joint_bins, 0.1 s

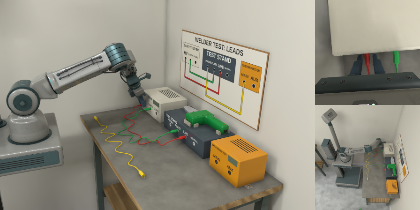R joints 6 67 61 90 91 -50 82, 639 318 849, 38 14 -91, 8 -99 -12, 26. Torso joints 513. Base. Camera 115 -1236 1482, 34 87 -36, 93 -36 1

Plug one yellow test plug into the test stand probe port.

129 125 129 130 130 127 128 60 128 128 128 128
